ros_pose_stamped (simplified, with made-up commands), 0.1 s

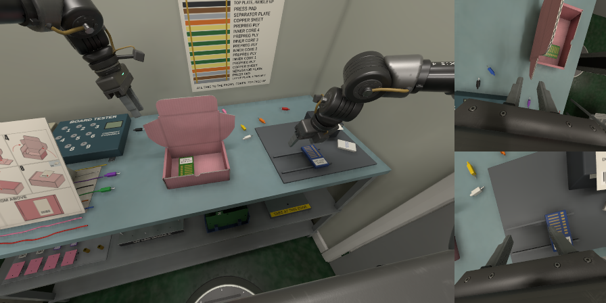R 527 -359 106, 34 1 -94, 3 -100 0, 74. L 632 182 232, -6 -21 -98, -100 0 6, 30. Base. Head -10 47. Camera 129 -14 538, 67 -12 -73, -17 -98 0
right_pose: {position: {x: 0.5268, y: -0.3593, z: 0.1056}, orientation: {x: -0.985, y: -0.013, z: -0.173, w: 0.001}}
right_gripper: {position: 0.0738}
left_pose: {position: {x: 0.6316, y: 0.1819, z: 0.2325}, orientation: {x: 0.706, y: -0.699, z: 0.055, w: 0.096}}
left_gripper: {position: 0.0299}
base: {forward: 0.0000, left: 0.0000, turn_left: 0.000}
head: {pan: -0.175, tilt: 0.820}

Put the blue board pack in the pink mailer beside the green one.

right_pose: {position: {x: 0.5179, y: -0.4107, z: 0.0984}, orientation: {x: -0.985, y: -0.014, z: -0.174, w: 0.004}}
left_pose: {position: {x: 0.6314, y: 0.1820, z: 0.2326}, orientation: {x: 0.706, y: -0.699, z: 0.055, w: 0.096}}
